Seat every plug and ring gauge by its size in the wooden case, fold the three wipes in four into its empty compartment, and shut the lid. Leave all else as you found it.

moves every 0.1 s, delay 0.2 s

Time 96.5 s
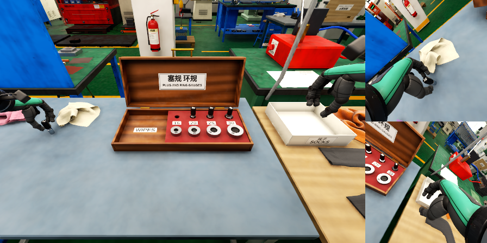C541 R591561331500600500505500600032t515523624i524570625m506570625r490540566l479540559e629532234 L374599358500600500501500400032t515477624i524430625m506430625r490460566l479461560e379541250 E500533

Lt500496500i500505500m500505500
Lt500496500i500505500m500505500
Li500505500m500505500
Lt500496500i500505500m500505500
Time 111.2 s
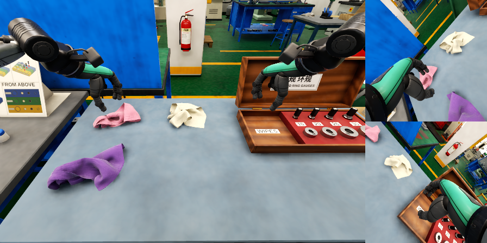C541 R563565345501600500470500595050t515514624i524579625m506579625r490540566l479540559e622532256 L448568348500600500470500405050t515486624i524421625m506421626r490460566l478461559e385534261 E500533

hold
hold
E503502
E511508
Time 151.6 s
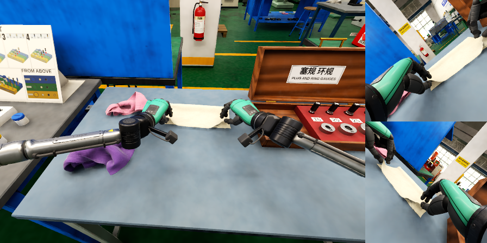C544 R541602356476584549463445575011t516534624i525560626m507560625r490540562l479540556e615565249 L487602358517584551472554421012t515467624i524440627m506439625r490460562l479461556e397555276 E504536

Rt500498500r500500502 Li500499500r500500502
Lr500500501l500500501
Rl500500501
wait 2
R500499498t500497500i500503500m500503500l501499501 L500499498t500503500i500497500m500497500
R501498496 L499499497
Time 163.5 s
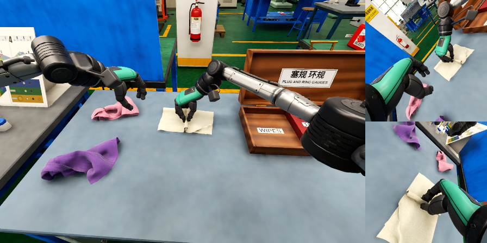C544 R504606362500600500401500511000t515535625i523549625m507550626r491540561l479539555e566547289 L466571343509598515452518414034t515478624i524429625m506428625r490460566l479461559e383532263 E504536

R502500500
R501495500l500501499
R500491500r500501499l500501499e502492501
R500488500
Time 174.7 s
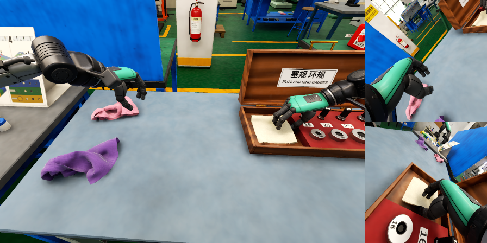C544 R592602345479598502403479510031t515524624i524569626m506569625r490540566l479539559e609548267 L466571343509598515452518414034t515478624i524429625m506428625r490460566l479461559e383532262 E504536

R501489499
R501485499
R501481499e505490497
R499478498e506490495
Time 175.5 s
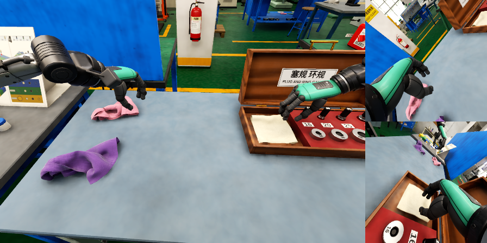C544 R592588344479598502403479510031t515524624i524569626m506569625r490540566l479539559e612543264 L466571343509598515452518414034t515478624i524429625m506428625r490460566l479461559e383532262 E504536

R497483496
R498490498
R500496499
hold
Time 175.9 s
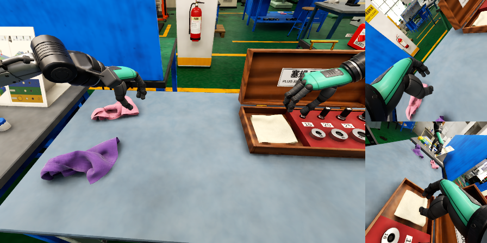C544 R590579342479598502403479510031t515524624i524569626m506569625r490540566l479539559e615539261 L466571343509598515452518414034t515478624i524429625m506428625r490460566l479461559e383532262 E504536

hold
hold
R498499499499502501500t500498500i500502500m500502500 L499500498t500499500
R496498499497504502500 L498501496t500495500i500502500m500502500r500500499
R494497497495507504500t500499500 L495501493499501501500t500498500i500501500r500500501
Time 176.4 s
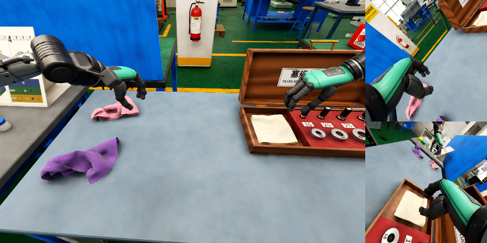C544 R590579342479598502403479510031t515524624i524569626m506569625r490540566l479539559e615539261 L466571343509598515452518414034t515478624i524429625m506428625r490460566l479461559e382532262 E504536

R491497496493509506500 L493502490497501502500t500497500i500501500m500501500r500499500
R490496496492511507500 L490503486497501502500t501491498i499504499m500504499r500500498l500500498
R489496496492512507500 L488504483497501502500t500499500i500501500m500500501r500500499l501500500
R489496495492513507500 L487505481496501502500t500495499i500503500m500503500r500500499l500500499
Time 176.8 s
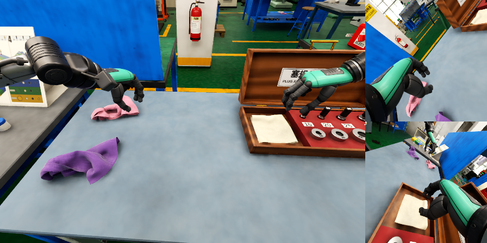C544 R587578341474596497406475521034t515522624i524571626m506571625r490540566l479539559e617540259 L464572340507599513451515414030t515474624i524430625m506430625r490460566l479461559e381532260 E504536

R489495495491513507500 L487506481496502502500t499505501i501499501m500500501r500500501l500500501
R489496495491512507500 L486506481496502502500
R489496495492512507500 L486505480496502503500i500499500m500499500r500500501
R489496495492513507500 L486505480495502503500
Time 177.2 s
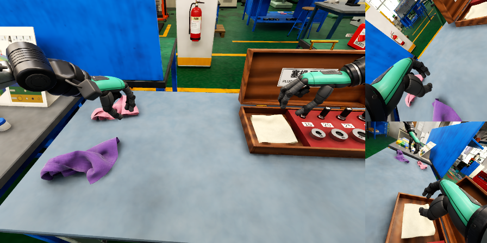C544 R582576339463592491415469542034t515522624i524571626m506571625r490540566l479539559e620541254 L458574333505600508449510414023t515470623i524433625m506432625r490460565l478461559e378532253 E504536

R489496494491513507500e507497486 L486505480495502502500
R489496494491512508500e507495485 L486505480496501502500
R489496495492512508500 L486506480496501503500
R489497495492512507500 L487507481496502503500
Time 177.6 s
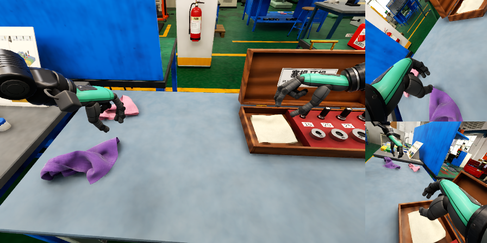C544 R577574337451586488428468561034t515522624i524571626m506571625r490540566l479539559e623541248 L452577324501600502447502416028t515474624i524432625m506432625r490460566l478461559e375532245 E504536

R489496495491512507500 L487506483496502502500
R489497494491512507500 L489508484497501502500
R489497494491513507500 L491509486498500502500
R489497494491513507500 L493510488498500501500
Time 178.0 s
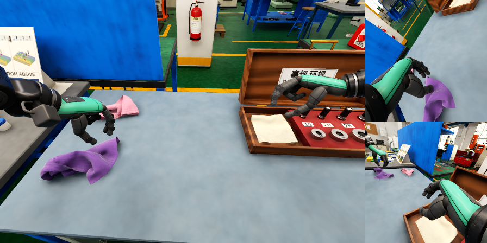C544 R571572335439579487444469577034t515522624i524571626m506571625r490540566l479539559e625539241 L446579315498600497445496417028t515474624i524432625m506432625r490460566l478461559e373533237 E504536

R489496494492512507500 L494511490
R489496495492512507500 L495512491499501500500
R488496495491512507500 L495513492
R488497494491512507500 L495513492499500501500
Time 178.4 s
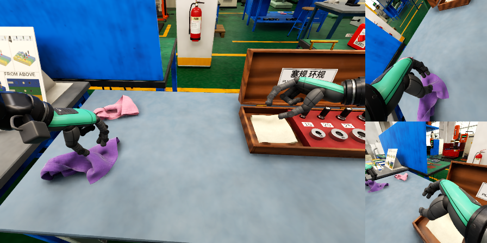C544 R566570332429570490463475590034t515522624i524571626m506571625r490540566l479539559e627538235 L443584310496600494445493417028t515474624i524432625m506432625r490460566l478461559e373533231 E504536

R489497494491512507500 L496512492
R489497494491513507500 L496512492
R489496494492513506500 L496512492
R489496494492512506500 L497510494
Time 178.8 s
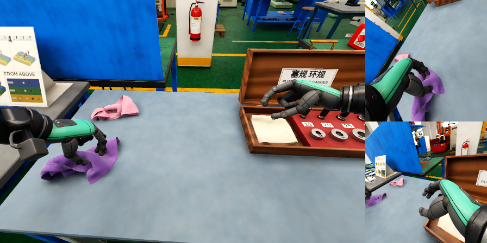C544 R560568330420560496485487598034t515522624i524571626m506571625r490540566l479539559e629536228 L440590306495600493444492417028t515474624i524432625m506432625r490460566l478461559e373533226 E504536

R489497494492511506500 L497508495
R492498496494508505500 L499505497
R495498498496505504500 L499503498
hold
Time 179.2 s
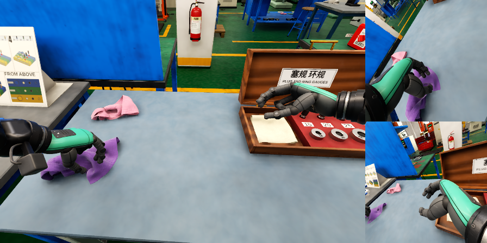C544 R556567328415553504502496600034t515522624i524571626m506571625r490540566l479539559e629535225 L439594304495600493444492417028t515474624i524432625m506432625r490460566l478461559e373532223 E504536

hold
hold
hold
hold
R500501500
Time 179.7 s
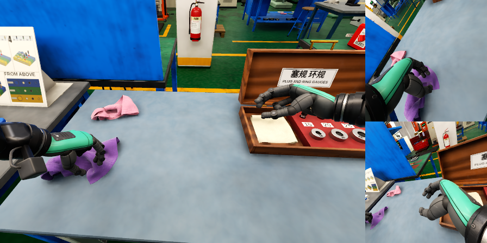C544 R554566327414550506506500600034t515522624i524571626m506571625r490540566l479539559e629535224 L439595303495600493444492417028t515474624i524432625m506432625r490460566l478461559e373532223 E504536

hold
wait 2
L500502499
L500505499
L499509499502500499500
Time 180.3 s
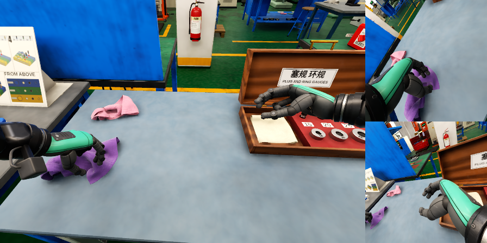C544 R554567327414550506506500600034t515522624i524571626m506571625r490540566l479539559e629535224 L439595303495600493444492417028t515474624i524432625m506432625r490460566l478461559e373532223 E504536

L499512499503500498500
L499514498503500498500e500503494
L499514498503500498500
L499512499
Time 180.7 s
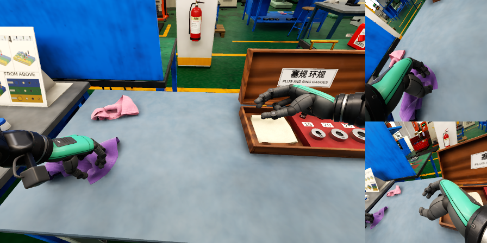C544 R554567327414550506506500600034t515522624i524571626m506571625r490540566l479539559e629535224 L439599303497600496444495417028t515474624i524432625m506432625r490460566l478461559e373532222 E504536

L499512499501500499500
L500510500501500499500
L499508500501500499500
L499505500
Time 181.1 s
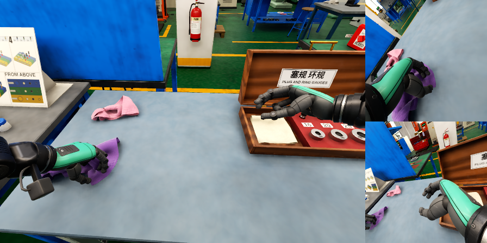C544 R554567328414550506506500600034t515522624i524571626m506571625r490540566l479539559e629535224 L438605302499600498444498417028t515474624i524432625m506432625r490460566l478461559e373533221 E504536

L499505499
Li500499501
hold
Lt501500500
L499505499500500501500i501498501
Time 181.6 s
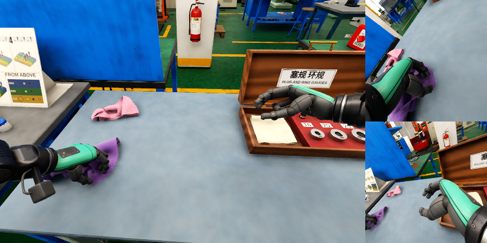C544 R554567328414550506506500600034t515522624i524571626m506571625r490540566l479539559e629535225 L439606303500600500444500417027t514475624i523433625m506432625r490460566l478461559e373533221 E504536

Li501497501
hold
Lt501498500i500501501m500502500
Lt500496500i500504500m500505500
Li500504500
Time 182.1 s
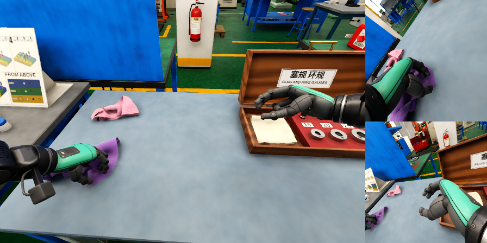C544 R554567328414550506506500600034t515522624i524571626m506571625r490540566l479539559e629535225 L439606303500600501444501417027t515475624i524433625m506432625r490460566l478461559e373533221 E504536

Lt500496500i500505500m500505500
Lt500496500i500504500m500505500
Lt500496500i500504500m500505500
Lt500495500i500504500m500505500
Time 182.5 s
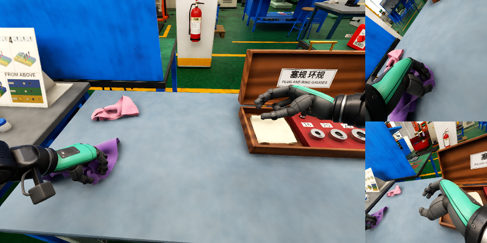C544 R554567328414550506506500600034t515522624i524571626m506571625r490540566l479539559e629535225 L439606303500600501444501417019t515472624i524439625m506438625r490460566l478461559e373533221 E504536

Lt500495500i500503500m500505500
Lt500494500i500504501m500505500
Lt500493500m500505500
Lt500492499i500505500m500505500
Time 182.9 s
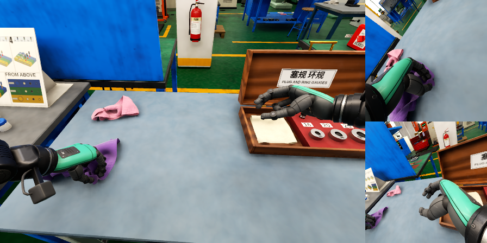C544 R554567328414550506506500600034t515522624i524571626m506571625r490540566l479539559e629535225 L438606303500600500444500417011t515469625i524443625m506444625r490460566l478461559e373533221 E504536

L498506500t500491499i500506500m500506500
Lt501490499i500506499m500506500
Lt500490499i500505499
Lt500489499
